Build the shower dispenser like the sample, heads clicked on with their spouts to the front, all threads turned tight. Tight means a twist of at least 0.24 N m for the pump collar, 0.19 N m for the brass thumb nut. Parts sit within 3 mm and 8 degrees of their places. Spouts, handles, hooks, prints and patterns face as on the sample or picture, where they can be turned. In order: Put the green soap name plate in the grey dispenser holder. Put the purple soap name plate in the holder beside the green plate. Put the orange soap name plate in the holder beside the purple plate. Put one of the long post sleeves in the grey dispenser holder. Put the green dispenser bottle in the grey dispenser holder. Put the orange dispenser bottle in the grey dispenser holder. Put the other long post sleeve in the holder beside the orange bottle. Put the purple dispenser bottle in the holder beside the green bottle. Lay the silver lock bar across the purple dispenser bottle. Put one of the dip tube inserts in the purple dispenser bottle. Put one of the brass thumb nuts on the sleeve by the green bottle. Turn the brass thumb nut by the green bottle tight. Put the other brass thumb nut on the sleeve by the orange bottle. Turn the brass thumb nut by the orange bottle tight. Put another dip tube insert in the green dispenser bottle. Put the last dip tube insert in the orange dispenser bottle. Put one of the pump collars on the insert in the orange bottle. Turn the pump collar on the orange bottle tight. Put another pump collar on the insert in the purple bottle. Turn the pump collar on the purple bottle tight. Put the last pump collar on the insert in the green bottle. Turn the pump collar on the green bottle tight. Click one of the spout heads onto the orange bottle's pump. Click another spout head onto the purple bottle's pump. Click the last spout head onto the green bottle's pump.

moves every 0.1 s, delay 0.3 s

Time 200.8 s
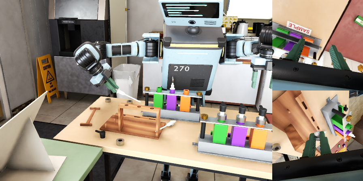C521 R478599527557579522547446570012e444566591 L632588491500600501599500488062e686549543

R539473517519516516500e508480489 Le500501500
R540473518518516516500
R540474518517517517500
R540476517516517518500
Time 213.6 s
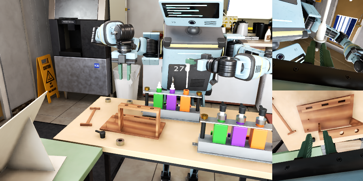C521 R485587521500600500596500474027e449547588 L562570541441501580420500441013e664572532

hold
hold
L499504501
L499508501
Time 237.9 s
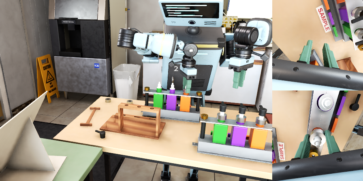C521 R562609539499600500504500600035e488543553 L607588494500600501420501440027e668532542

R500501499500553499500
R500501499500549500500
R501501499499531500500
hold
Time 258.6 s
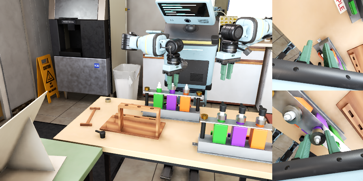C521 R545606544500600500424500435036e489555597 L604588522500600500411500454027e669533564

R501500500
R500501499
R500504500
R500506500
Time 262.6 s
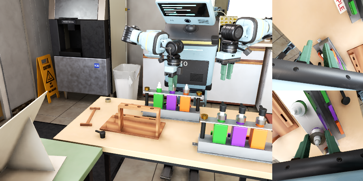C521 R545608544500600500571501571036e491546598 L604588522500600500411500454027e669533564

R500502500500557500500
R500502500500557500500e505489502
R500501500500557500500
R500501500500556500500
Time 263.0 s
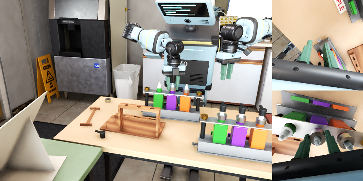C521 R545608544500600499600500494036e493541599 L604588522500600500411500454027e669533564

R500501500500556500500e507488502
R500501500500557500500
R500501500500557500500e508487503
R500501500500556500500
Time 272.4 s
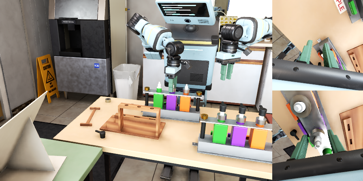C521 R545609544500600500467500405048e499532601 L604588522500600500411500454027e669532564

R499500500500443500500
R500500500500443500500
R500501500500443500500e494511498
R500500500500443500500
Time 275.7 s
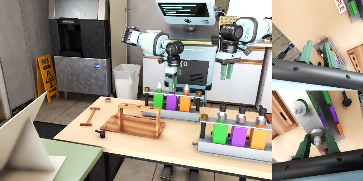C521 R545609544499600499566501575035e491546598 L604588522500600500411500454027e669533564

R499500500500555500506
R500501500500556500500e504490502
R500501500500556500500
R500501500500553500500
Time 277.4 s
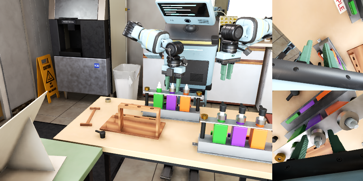C521 R545609544500600500581500441049e494540599 L604588522500600500411500454027e669532564

R500481500
R500480500
R500482500
R500487500
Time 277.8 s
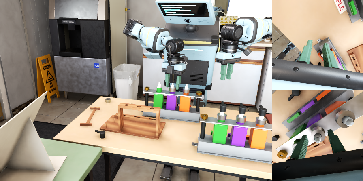C521 R545604544500600500581500441049e494537600 L604588522500600500411500454027e669532564

R500492500
hold
hold
hold
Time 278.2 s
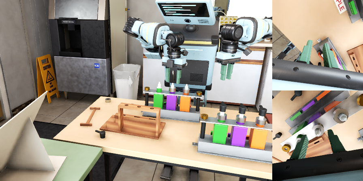C521 R545598544500600500581500441049e494535601 L604588522500600500411500454027e669532564

hold
hold
B499501499
hold
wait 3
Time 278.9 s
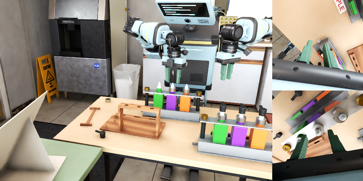C521 R545598545500600500581500441049e495535602 L604588522500600500411500454027e669532564

R499496500500498500512
R498493501500494500500
R493492504500488500500
R486493508500481500500
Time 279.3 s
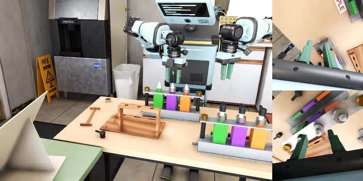C521 R545598545500600500581500441049e494535602 L604588522500600500411500454027e669532564

R477495513500474500500
R470499517500468500500e471502517
R465503519500465500500
R463504520500463500500
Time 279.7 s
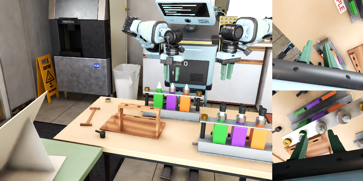C521 R541594547500600499592500461059e488535605 L604588522500600500411500454027e669532564

R462506522501462500500
R461506522500463500500e468511526
R460507522500463500500e470511528
R460508522500462501500e471513530
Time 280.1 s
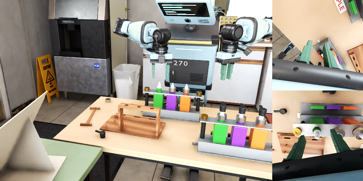C521 R526596556500600499599500513061e473539615 L604588522500600500411500454027e669532564

R460509523500462501500e473515531
R460509522500462500500e475514533
R459510522501462500500
R460510522501463501500
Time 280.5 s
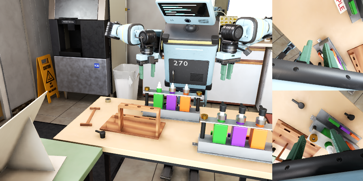C521 R509599565500600499577501564061e460545628 L604588522500600500411500454027e669533564

R461511522500463501500
R461512522500462500500
R462513521500462500500e487515534
R463514521500462500500e490513533
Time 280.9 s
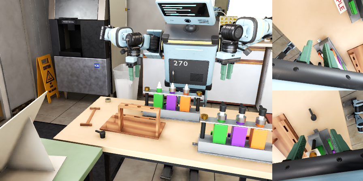C521 R491603575500600500532500595061e451552643 L604588522500600500411500454027e669533564

R465517520500462500500e492512532
R466519519500462501500
R468520518500462501500
R470523517500462500500
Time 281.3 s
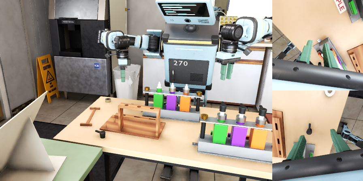C521 R475609584500600500476501597061e446558658 L604588522500600500411500454027e669533564

R473524514500464500500
R477526512500466501500
R483526509500471501500
R488525507500476500500
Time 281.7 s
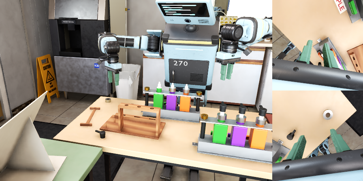C521 R462619592501600500428501569061e445564668 L604588522500600500411500454027e669532564

R494522504500481500500
R497519502500486500500
R499514501500491500500
R499509500500496500500
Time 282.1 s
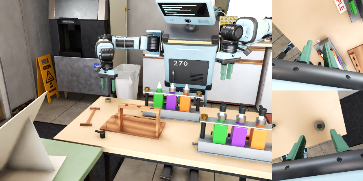C521 R455630596500600500406500535061e445568671 L604588522500600500411500454027e669532564

R500504500
hold
R500500500
hold
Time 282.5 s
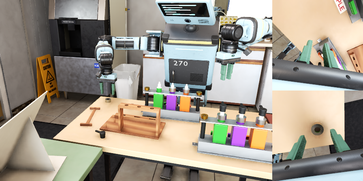C521 R454635596500600500403500524061e445568671 L604588522500600500411500454027e669532564

R500501500
R500504500
R500508499
R500515499
R500520500
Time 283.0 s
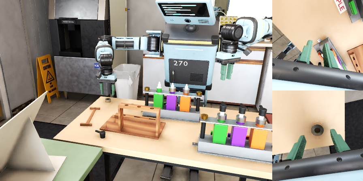C521 R454636596500600500403500524061e445568671 L604588522500600500411500454027e669532564

R500519500e500501495
R500515500e500500495
R500511499e500500496
R500508500
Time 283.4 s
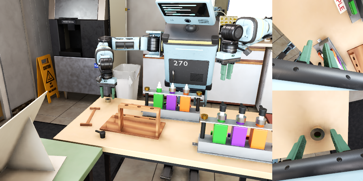C521 R454643596500600500403500524061e445569669 L604588522500600500411500454027e669532564

R500503500
hold
hold
R500500500500499500471
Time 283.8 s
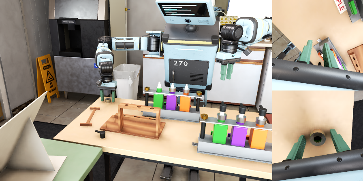C521 R454647595500600500403500524061e445570668 L604588522500600500411500454027e669532564

hold
hold
hold
hold
hold
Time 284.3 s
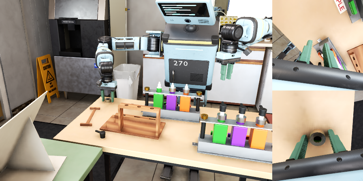C521 R454647595500600500403500524037e445570669 L604588522500600500411500454027e669532564

R500500500500500500496
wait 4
R500494500
R501487500
R505477497500497500500
R511469493500494500500
R520464487500491500500
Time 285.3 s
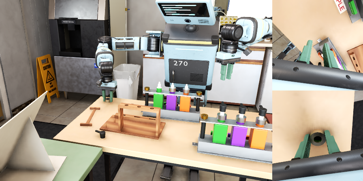C521 R454645596500600500403500524035e445569669 L604588522500600500411500454027e669532564

R529463482500490500500
R535466478500489500500e502485472
R537468476500489500500e506482468
R539471476501490500500
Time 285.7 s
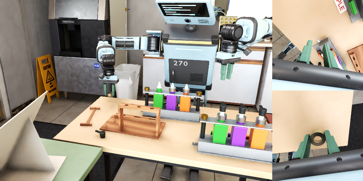C521 R461631592500600499401500514035e445566665 L604588522500600500411500454027e669532564

R540474476501490500500
R540474474500490500500
R541476474500490500500e515484461
R542476474500490499500e518483461
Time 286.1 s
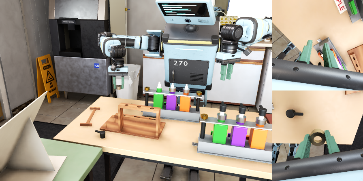C521 R477618582499600500400499498035e448559650 L604588522500600500411500454027e669532564

R542477474500489499500e520483463
R541478473499489500500e523484463
R542479473499490500500e526486463
R542480474500490500500e528487465
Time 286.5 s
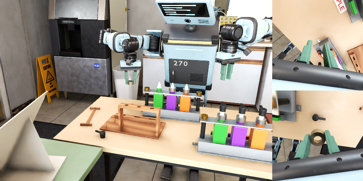C521 R495607570500600500402500483035e455552633 L604588522500600500411500454027e669532564

R542481474500489500500e531487466
R540485475500489500500e531491469
R536489477500490499500e529495473
R528497482500491500500e524498479
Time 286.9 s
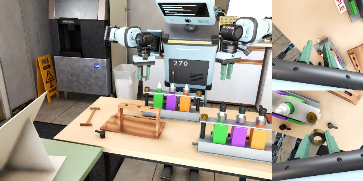C521 R513598559499600500406499467035e468546617 L604588522500600500411500454027e669532564

R521503487499493500500e518499485
R511508493499496500500e508502493
R503508497e501506497
R500505500e499504499
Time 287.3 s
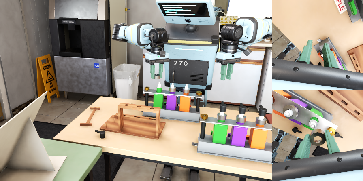C521 R527595550499600500411499454035e479544607 L604588522500600500411500454027e669532564

Re499500501
R500500500
hold
hold
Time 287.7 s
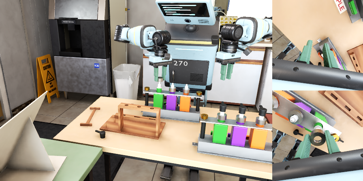C521 R529597549499600500412499452035e479545607 L604588522500600500411500454027e669532564

hold
R499505500500497500500
R499510500500495500500
R500515500500493500500
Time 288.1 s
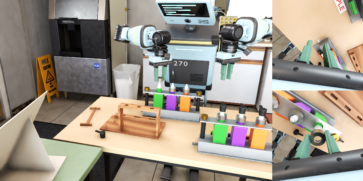C521 R529597549499600500412499452035e479545607 L604588522500600500411500454027e669533564

R500517501500493500500
R500514501500495500500
R500510500
R500508500500499500500
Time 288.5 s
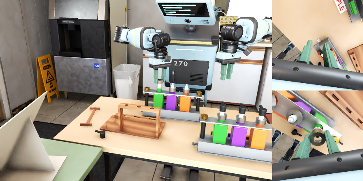C521 R529602549499600500417499445035e478549606 L604588522500600500411500454027e669533564

R499508500
R499507500
R500506500
R500504500
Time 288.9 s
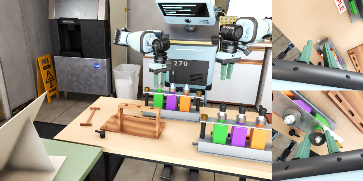C521 R529606549499600499419499442035e478551606 L604588522500600500411500454027e669533564

hold
hold
R501503500500523500500e502494500
R501503500500547500500
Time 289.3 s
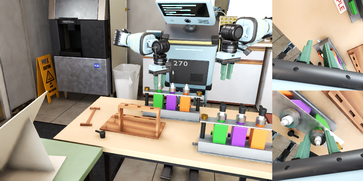C521 R528608549499600499419499442035e477552606 L604588522500600500411500454027e669533564

R500503500500556500500
R500503500500557500500e501495501
R500503500500557500500
R501503500500557500500e502493501
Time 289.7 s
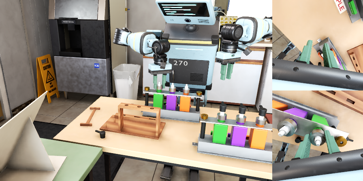C521 R528608549499600500400499492035e478550606 L604588522500600500411500454027e669532564

R501503500500557500500
R501503500500557500500e503491501
R501502500500557500500
R501502500500558500500e503492501
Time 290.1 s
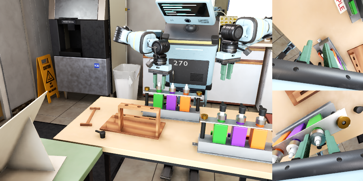C521 R528608549499600500427499569035e479547606 L604588522500600500411500454027e669532564

R501502500500558499500
R501502500499557500500e504491501
R501502500500557500500
R501502499500557500500e505490501
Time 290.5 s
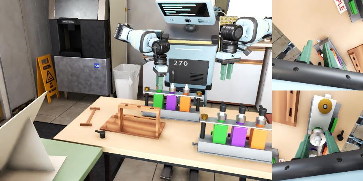C521 R528608549499600500503500600035e480543607 L604588522500600500411500454027e669532564

R501502499500557500500
R501502499499558500500e506489501
R500502499499558500500
R500502499500557500500e507487502
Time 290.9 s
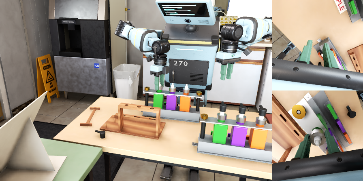C521 R528608549499600500576501565035e482539607 L604588522500600500411500454027e669532564

R500502499500557500500
R500502499499557500500e508488501
R500502499499557500500
R500502499500557500500e510488501
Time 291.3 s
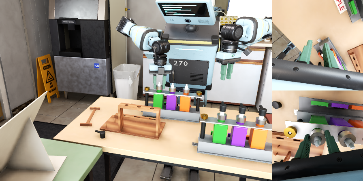C521 R528608549499600500599501485035e485534608 L604588522500600500411500454027e669532564

R500502499500557500500
R500502499499557501500e513485502
R500502500499557501500
R500502500500557500500e515485502
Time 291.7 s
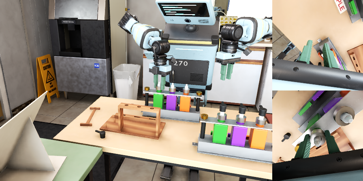C521 R529608549500600500555500416035e488529609 L604588522500600500411500454027e669533564

R500502499500557500500
R500502500500553500500
R500501500500533500500
R500501500500513500500
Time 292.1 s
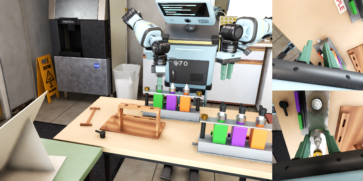C521 R529609549499600500474500403035e494523609 L604588522500600500411500454027e669532564

hold
hold
R500501500500499500514
hold
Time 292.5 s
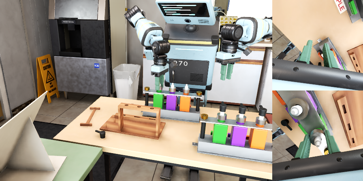C521 R529609549499600500447500415035e496521610 L604588522500600500411500454027e669532564

R500501500500500500500
hold
R500500500500496500500
R500500500500477500500e483515498
